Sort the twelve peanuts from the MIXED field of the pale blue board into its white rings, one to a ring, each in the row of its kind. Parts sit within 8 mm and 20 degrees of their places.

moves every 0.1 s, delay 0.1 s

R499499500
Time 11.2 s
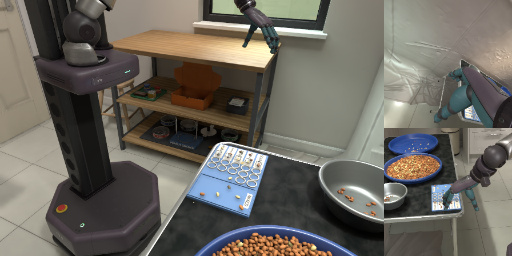C530 R564559497500600500581500441096t515488623i521606624m504606625r487607622l472604602e456475510

R499497500
R499492500e501494501
R498485500e500486501
R498476500e500478500
R498470500e499474500
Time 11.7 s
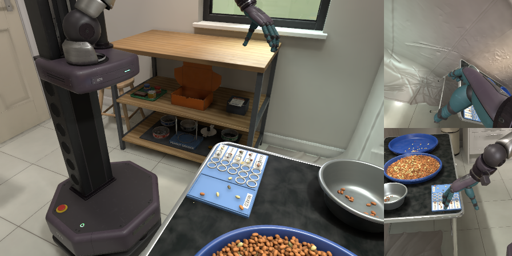C530 R564556497500600500581500441096t515488623i521606624m504606625r487607622l472604602e456472510

R499467500e499472499
R499468499e500472500
R499469499e500472500
R498470499e500472500
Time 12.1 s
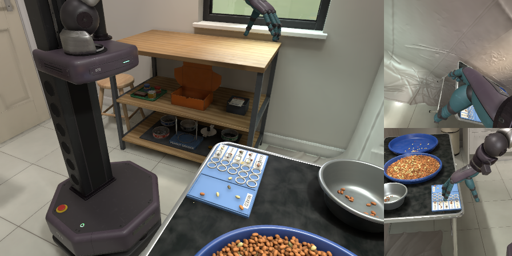C530 R564547497500600500581500441096t515488623i521606624m504606625r487607622l472604602e456465509

R498471500e500473500
R498472500e501474501
R499473500e501474501
R499472500e501474501
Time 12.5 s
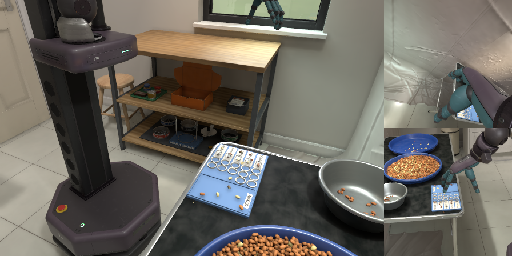C530 R564536497500600500581500441096t515488623i521606624m504606625r487607622l472604602e456453509

R499473500e501474501
R498472500e501474501
R498475499e501474501
R498479500e502476502
